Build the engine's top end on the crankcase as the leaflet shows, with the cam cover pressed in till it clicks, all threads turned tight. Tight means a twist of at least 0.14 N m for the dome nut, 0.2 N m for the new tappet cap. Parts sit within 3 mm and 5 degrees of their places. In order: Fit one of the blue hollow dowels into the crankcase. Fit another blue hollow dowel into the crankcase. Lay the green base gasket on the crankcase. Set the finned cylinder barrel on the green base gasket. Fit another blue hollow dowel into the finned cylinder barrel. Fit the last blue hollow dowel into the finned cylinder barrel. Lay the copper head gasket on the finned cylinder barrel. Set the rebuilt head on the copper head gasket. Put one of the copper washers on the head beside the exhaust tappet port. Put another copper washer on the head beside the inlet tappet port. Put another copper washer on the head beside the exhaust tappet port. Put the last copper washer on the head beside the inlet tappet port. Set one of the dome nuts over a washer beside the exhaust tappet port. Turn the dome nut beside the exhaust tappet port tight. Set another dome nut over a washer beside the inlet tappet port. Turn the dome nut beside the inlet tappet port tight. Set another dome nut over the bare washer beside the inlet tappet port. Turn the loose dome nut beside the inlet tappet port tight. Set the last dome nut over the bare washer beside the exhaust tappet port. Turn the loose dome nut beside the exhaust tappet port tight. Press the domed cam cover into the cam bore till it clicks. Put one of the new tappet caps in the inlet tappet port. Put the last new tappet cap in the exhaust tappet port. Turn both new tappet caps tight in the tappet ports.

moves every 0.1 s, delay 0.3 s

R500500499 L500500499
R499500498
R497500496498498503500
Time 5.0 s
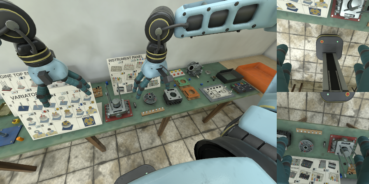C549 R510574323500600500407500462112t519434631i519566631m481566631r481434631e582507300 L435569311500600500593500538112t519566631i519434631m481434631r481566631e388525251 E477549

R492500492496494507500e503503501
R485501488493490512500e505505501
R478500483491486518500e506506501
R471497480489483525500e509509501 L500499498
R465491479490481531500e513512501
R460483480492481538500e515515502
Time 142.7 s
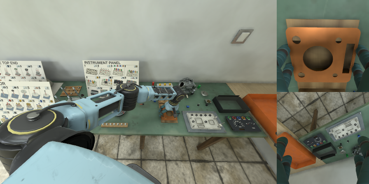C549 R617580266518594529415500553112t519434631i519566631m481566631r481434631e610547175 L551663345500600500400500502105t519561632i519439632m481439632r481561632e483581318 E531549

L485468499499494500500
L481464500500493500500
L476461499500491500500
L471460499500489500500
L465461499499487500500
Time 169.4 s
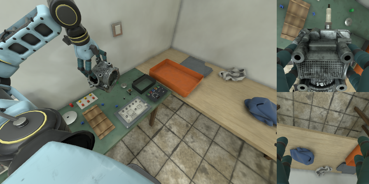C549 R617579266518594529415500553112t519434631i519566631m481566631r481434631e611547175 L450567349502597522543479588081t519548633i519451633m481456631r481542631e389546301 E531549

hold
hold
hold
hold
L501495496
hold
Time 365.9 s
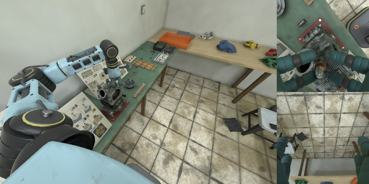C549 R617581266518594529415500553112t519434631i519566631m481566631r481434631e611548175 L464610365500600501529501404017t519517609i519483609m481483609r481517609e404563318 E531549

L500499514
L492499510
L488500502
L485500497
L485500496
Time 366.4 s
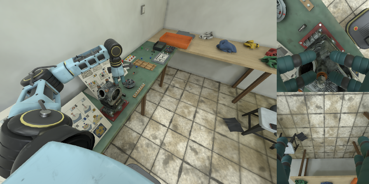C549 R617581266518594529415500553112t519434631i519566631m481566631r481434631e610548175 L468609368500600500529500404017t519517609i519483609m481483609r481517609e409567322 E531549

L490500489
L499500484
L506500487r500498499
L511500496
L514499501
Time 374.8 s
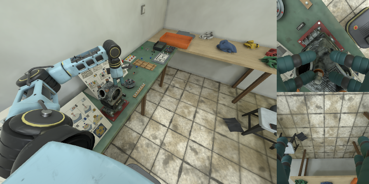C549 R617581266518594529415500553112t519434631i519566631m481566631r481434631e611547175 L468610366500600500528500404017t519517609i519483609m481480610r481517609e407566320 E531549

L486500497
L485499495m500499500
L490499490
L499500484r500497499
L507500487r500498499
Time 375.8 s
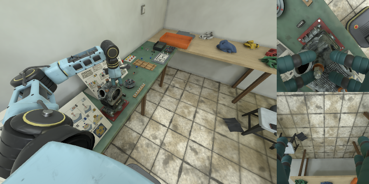C549 R617581266518594529415500553112t519434631i519566631m481566631r481434631e611547175 L465610365500600501528501404017t519517609i519483609m481481610r481517609e405564319 E531549

L492499511m500502499
L488499503
L485500497
L485499495r500499500
L491500489
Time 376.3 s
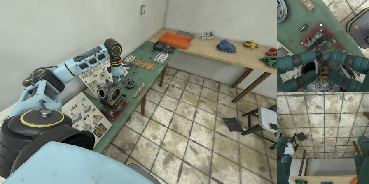C549 R617581266518594529415500553112t519434631i519566631m481566631r481434631e610548175 L468610369500600500528500404017t519517609i519483609m481483609r481517609e409567322 E531549

L499500483r500497499
L507500487
L511499496r500499500
L514499501
L515500502
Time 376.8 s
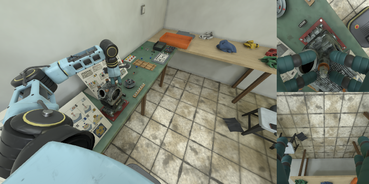C549 R617581266518594529415500553112t519434631i519566631m481566631r481434631e611548175 L464610366500600501528501404017t519517609i519483609m481483609r481517609e404564319 E531549

L509500508m500503499
L500499514
L492499511
L488499502
L486500497
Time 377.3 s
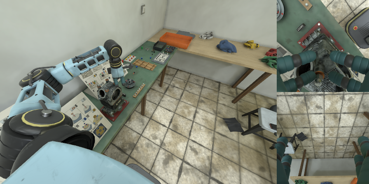C549 R617581266518594529415500553112t519434631i519566631m481566631r481434631e611547175 L469610366500600500528500404017t519517609i519483609m481482609r481517609e408567321 E531549

L485499495
L490500489r500499499
L498500484r500498498
L507500488
L512500496
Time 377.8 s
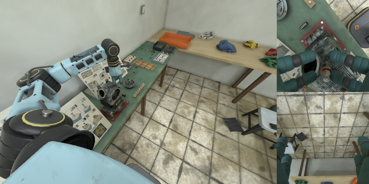C549 R617581266518594529415500553112t519434631i519566631m481566631r481434631e610548175 L464609369500600500528500404017t519517609i519483609m481483609r481519610e406565320 E531549

L515499501
L516499501m500502499r500500501
L510499503
L502499506m500503498
Lm500502499
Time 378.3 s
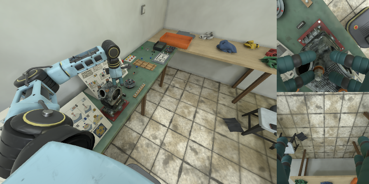C549 R617581266518594529415500553112t519434631i519566631m481566631r481434631e611547175 L467610366500600500528500404017t519517609i519483609m481481610r481517609e407566320 E531549

Lm500501500
L499500501
hold
hold
L499499504
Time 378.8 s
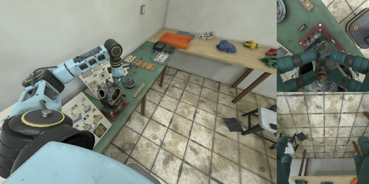C549 R617581266518594529415500553112t519434631i519566631m481566631r481434631e611548175 L468610368500600500528500404017t519517609i519483609m481483609r481517609e409567321 E531549

L496500507
L493500504
L489500498
L486499496
L485499495r500500499
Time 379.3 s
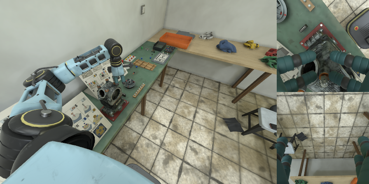C549 R617581266518594529415500553112t519434631i519566631m481566631r481434631e611548175 L468610370500600500528500404017t519517609i519483609m481483609r481517610e409568322 E531549

L490500489
L498500484r500497498
L507500487r500498499
L512499495
L514499500
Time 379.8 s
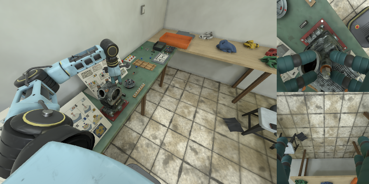C549 R617581266518594529415500553112t519434631i519566631m481566631r481434631e610548176 L463610368500600501528501404017t519517609i519483609m481483609r481519610e405565319 E531549

L515499502
L508499508m500503498
L500499514m500504498
L492500511m500502499
L488500503m500501500
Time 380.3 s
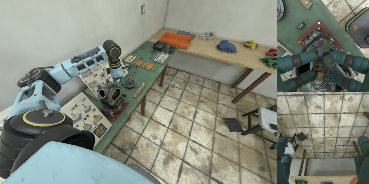C549 R617581266518594529415500553112t519434631i519566631m481566631r481434631e611547175 L468610366500600500528500404017t519517609i519483609m481480611r481517609e408567320 E531549

L485500498m500499500
L485499495m500499500
L490499489
L498500483
L506500487
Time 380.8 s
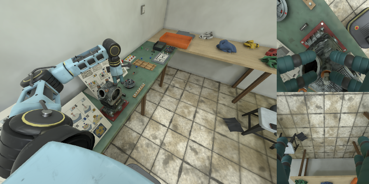C549 R617581266518594529415500553112t519434631i519566631m481566631r481434631e610548175 L466610369500600500528500404017t519517609i519483609m481484609r481518610e407567320 E531549

L511500496
L515499501
L515499502m500503499
L508499508
L499499514m500504499
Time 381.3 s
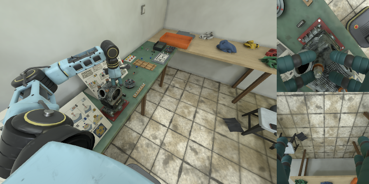C549 R617581266518594529415500553112t519434631i519566631m481566631r481434631e611547175 L465610365500600501528501404017t519517609i519483609m481481610r481517609e405565319 E531549

L492499511m500502499
L488500503m500501500
L486500497m500499500
L485500495
L490500489
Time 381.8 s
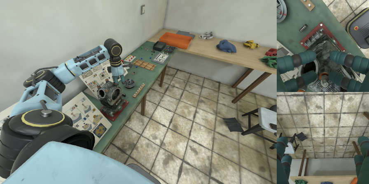C549 R617581266518594529415500553112t519434631i519566631m481566631r481434631e610548175 L468610369500600500528500404017t519517609i519483609m481484609r481517609e409568322 E531549

L498500484
L507500487
L511499496e506501505
L514499501m500501500e511505508
L515499502m500503499
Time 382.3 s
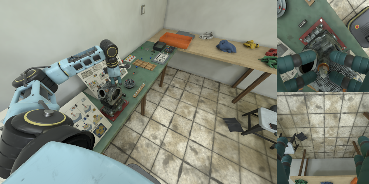C549 R617581266518594529415500553112t519434631i519566631m481566631r481434631e611548175 L464610366500600501528501404017t519517609i519483609m481483609r481517609e405565318 E531549

L508499508m500504499
L499499514m500504498
L491499511m500502499
L488500503m500500499
L486500497m500499500
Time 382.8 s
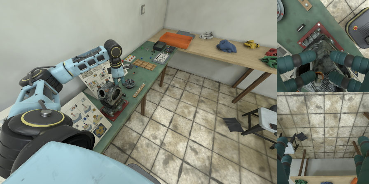C549 R617581266518594529415500553112t519434631i519566631m481566631r481434631e610547175 L469610366500600500528500404017t519517609i519483609m481482610r481517609e408566321 E531549

L485500495
L490500489
L498500484
L506500487
L511499496
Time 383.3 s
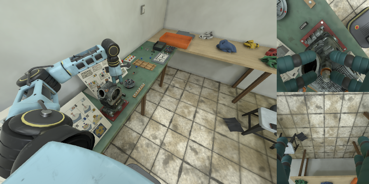C549 R617581266518594529415499553112t519434631i519566631m481566631r481434631e610548176 L464610369500600500528500404017t519517609i519483609m481483609r481519610e406565320 E531549

L514499501
L516499501m500503499
L511499503
L502499506m500504499
L493499505
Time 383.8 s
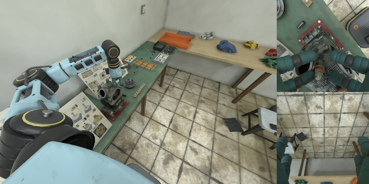C549 R617581266518594529415500553112t519434631i519566631m481566631r481434631e611547175 L467610366500600500528500404017t519517609i519483609m481480610r481517609e408566320 E531549

L489500501m500501500
L491500498m500499500
L495499498
hold
hold
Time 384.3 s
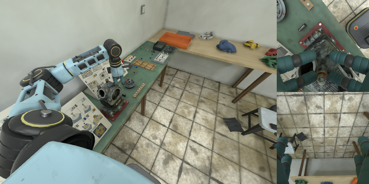C549 R617581266518594529415500553112t519434631i519566631m481566631r481434631e611548175 L467610367500600500528500404017t519517609i519483609m481484609r481517609e407566320 E531549

hold
L499500498500506500500
L499501497500513500500
L499501496500518500500
L499501496500518500500
